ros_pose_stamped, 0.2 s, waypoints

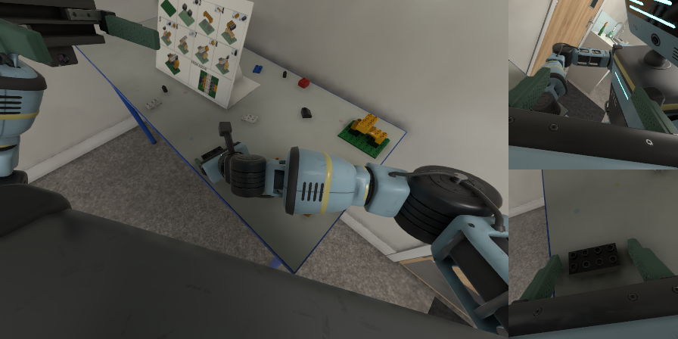R 495 214 22, 51 65 -56, 79 -62 0, 89. L 377 223 361, -16 -98 -7, -94 13 33, 110. Base. Camera 209 18 453, 52 14 -84, 26 -97 0
right_pose: {position: {x: 0.4948, y: 0.2142, z: 0.0219}, orientation: {x: -0.793, y: -0.386, z: -0.424, w: 0.205}}
right_gripper: {position: 0.0893}
left_pose: {position: {x: 0.3767, y: 0.2231, z: 0.3606}, orientation: {x: 0.560, y: -0.470, z: 0.349, w: 0.586}}
left_gripper: {position: 0.1100}
base: {forward: 0.0000, left: 0.0000, turn_left: 0.000}

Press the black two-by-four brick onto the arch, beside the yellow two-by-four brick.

right_pose: {position: {x: 0.4947, y: 0.2142, z: 0.0221}, orientation: {x: -0.793, y: -0.387, z: -0.424, w: 0.205}}
right_gripper: {position: 0.0493}
left_pose: {position: {x: 0.3766, y: 0.2231, z: 0.3607}, orientation: {x: 0.560, y: -0.470, z: 0.349, w: 0.587}}
base: {forward: 0.0000, left: -0.0001, turn_left: 0.000}
